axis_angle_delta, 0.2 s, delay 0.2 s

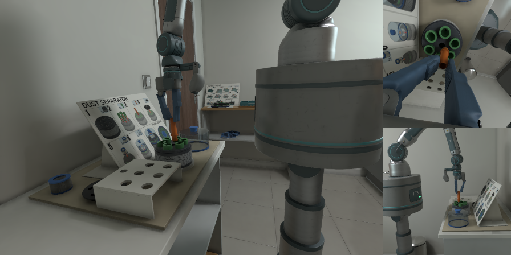R 386 232 1053, -8 12 -99, -94 -35 4, 18. Base. Camera -93 702 1177, 63 -74 -23, -77 -64 -6

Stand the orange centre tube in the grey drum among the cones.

position: 1.3 -0.3 -0.4; rotation: 0.30 -0.95 -0.09 1.9; gripper: 1.2
base: 0.0 0.0 0.0
